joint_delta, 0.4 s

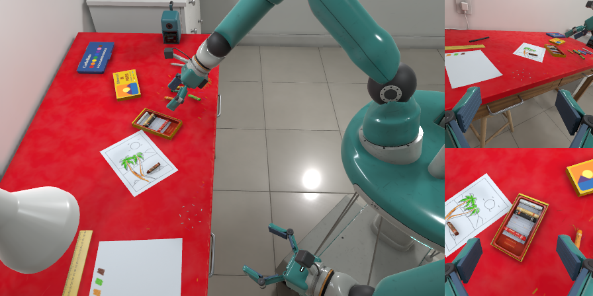R joints 64 26 100 92 15 67, 380 -693 108, 57 -36 -74, -63 -77 -11, 96. L joints -13 68 92 103 54 25, 546 -177 115, 19 -97 -18, -97 -21 14, 96. Torso joints 510. Camera 830 12 843, -44 -47 -76, -73 69 0

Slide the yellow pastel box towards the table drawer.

R419608355580288572500 L458615318483475531500
